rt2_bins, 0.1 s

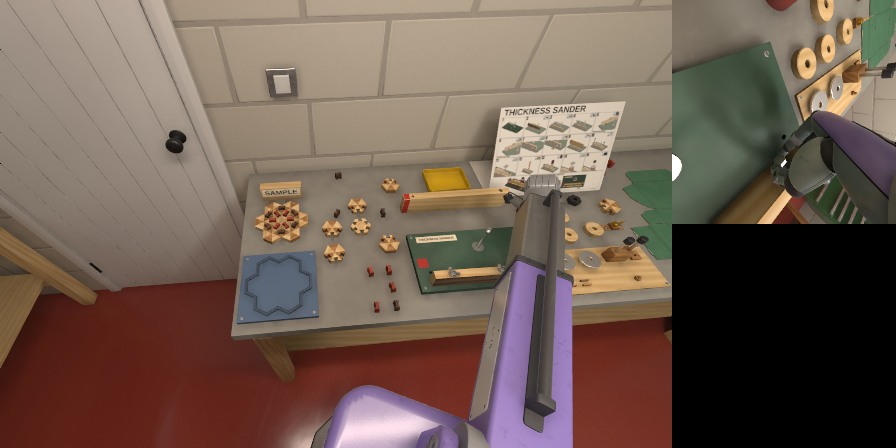R 641 -167 47, -66 15 -74, 36 -80 -48, 0, tips 16 34 121, 16 62 122, 6 36 85, -9 31 77, -18 32 69. Base. Camera 27 195 831, 57 20 -80, 33 -94 0

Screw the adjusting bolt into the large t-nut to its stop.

0 128 128 128 101 112 129 255 128 128 128 128 128 128 128 127 127 128 128 127 128 128 127 128 128 128
